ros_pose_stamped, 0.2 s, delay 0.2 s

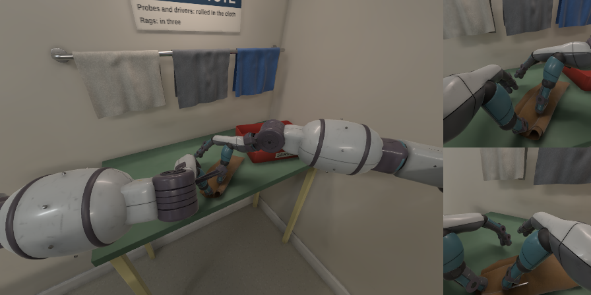R 737 -121 46, -2 57 -82, 91 35 22, 119, tips 23 -14 152, 30 128 154, 5 130 155. L 689 -85 36, 33 -40 -85, -94 -25 -25, 85, tips 21 -5 153, 30 -110 154, 6 -111 154. Base. Head -17 33. Camera 266 -26 437, 80 -25 -54, -29 -96 0
right_pose: {position: {x: 0.7371, y: -0.1214, z: 0.0464}, orientation: {x: -0.516, y: -0.803, z: -0.244, w: 0.169}}
right_gripper: {position: 0.1190}
right_thumb: {thumb_x: 0.0228, thumb_y: -0.0137, thumb_z: 0.1519}
right_index: {index_x: 0.0302, index_y: 0.1282, index_z: 0.1541}
right_middle: {middle_x: 0.0054, middle_y: 0.1304, middle_z: 0.1547}
left_pose: {position: {x: 0.6885, y: -0.0849, z: 0.0355}, orientation: {x: 0.745, y: -0.610, z: 0.266, w: 0.053}}
left_gripper: {position: 0.0850}
left_thumb: {thumb_x: 0.0210, thumb_y: -0.0051, thumb_z: 0.1528}
left_index: {index_x: 0.0301, index_y: -0.1103, index_z: 0.1545}
left_middle: {middle_x: 0.0059, middle_y: -0.1108, middle_z: 0.1543}
base: {forward: 0.0000, left: 0.0000, turn_left: 0.000}
head: {pan: -0.297, tilt: 0.576}

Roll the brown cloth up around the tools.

right_pose: {position: {x: 0.7331, y: -0.1134, z: 0.0455}, orientation: {x: -0.473, y: -0.835, z: -0.223, w: 0.172}}
right_thumb: {thumb_x: 0.0205, thumb_y: -0.0124, thumb_z: 0.1520}
right_index: {index_x: 0.0301, index_y: 0.1295, index_z: 0.1538}
right_middle: {middle_x: 0.0055, middle_y: 0.1305, middle_z: 0.1540}
left_pose: {position: {x: 0.6849, y: -0.0858, z: 0.0321}, orientation: {x: 0.747, y: -0.607, z: 0.266, w: 0.052}}
left_gripper: {position: 0.0883}
left_thumb: {thumb_x: 0.0191, thumb_y: -0.0024, thumb_z: 0.1525}
left_index: {index_x: 0.0301, index_y: -0.1106, index_z: 0.1544}
left_middle: {middle_x: 0.0060, middle_y: -0.1110, middle_z: 0.1543}
base: {forward: 0.0000, left: -0.0002, turn_left: 0.000}
